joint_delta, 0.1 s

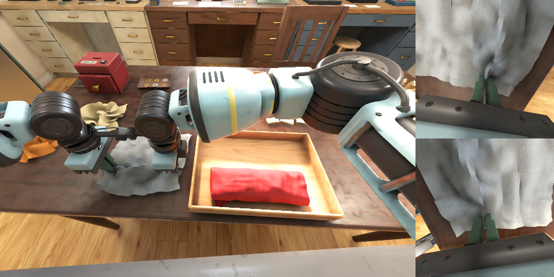R joints 127 0 -100 91 92 -79 3, 442 83 13, 0 1 -100, 100 -5 0, 8. L joints 127 59 -102 120 86 -81 -31, 451 269 13, 0 1 -100, -100 5 0, 7. Torso joints 291. Base. Head -3 52. Camera 223 -4 425, 61 -3 -79, -5 -100 0

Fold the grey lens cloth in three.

R506498493498507505498497 L501499501499500499500495
